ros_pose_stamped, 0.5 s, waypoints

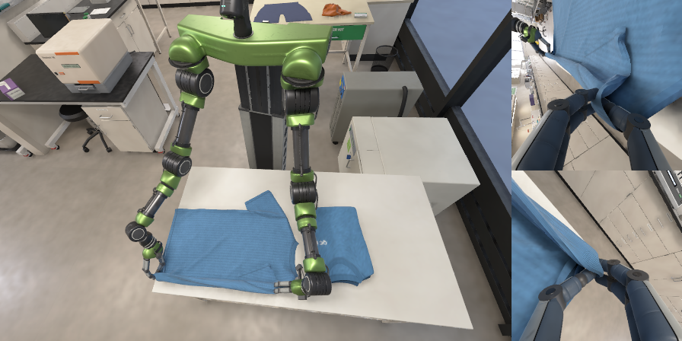R 787 -247 850, 76 24 -60, 64 -43 64, 0, tips 0 -8 145, 12 5 146, -12 4 146. L 655 311 886, 23 -76 -60, -18 57 -80, 0, tips 0 4 145, 12 -3 147, -12 -4 148. Base. Camera 775 346 1960, -50 -25 -83, -34 94 -8
right_pose: {position: {x: 0.7874, y: -0.2470, z: 0.8505}, orientation: {x: 0.729, y: 0.518, z: 0.427, w: 0.136}}
right_gripper: {position: 0.0000}
right_thumb: {thumb_x: 0.0000, thumb_y: -0.0082, thumb_z: 0.1447}
right_index: {index_x: 0.0115, index_y: 0.0051, index_z: 0.1464}
right_middle: {middle_x: -0.0115, middle_y: 0.0037, middle_z: 0.1461}
left_pose: {position: {x: 0.6547, y: 0.3109, z: 0.8858}, orientation: {x: -0.134, y: 0.885, z: -0.441, w: 0.064}}
left_gripper: {position: 0.0000}
left_thumb: {thumb_x: 0.0000, thumb_y: 0.0038, thumb_z: 0.1446}
left_index: {index_x: 0.0115, index_y: -0.0033, index_z: 0.1470}
left_middle: {middle_x: -0.0115, middle_y: -0.0036, middle_z: 0.1475}
base: {forward: 0.0000, left: 0.0000, turn_left: 0.000}

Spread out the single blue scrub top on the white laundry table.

right_pose: {position: {x: 0.7662, y: -0.2534, z: 0.8396}, orientation: {x: 0.729, y: 0.518, z: 0.427, w: 0.136}}
right_thumb: {thumb_x: 0.0000, thumb_y: 0.0213, thumb_z: 0.1256}
right_index: {index_x: 0.0115, index_y: -0.0193, index_z: 0.1325}
right_middle: {middle_x: -0.0115, middle_y: -0.0194, middle_z: 0.1326}
left_pose: {position: {x: 0.6260, y: 0.3037, z: 0.8630}, orientation: {x: -0.119, y: 0.898, z: -0.420, w: 0.053}}
left_thumb: {thumb_x: 0.0000, thumb_y: -0.0259, thumb_z: 0.1245}
left_index: {index_x: 0.0115, index_y: 0.0220, index_z: 0.1318}
left_middle: {middle_x: -0.0115, middle_y: 0.0220, middle_z: 0.1318}
base: {forward: 0.0002, left: 0.0001, turn_left: 0.000}
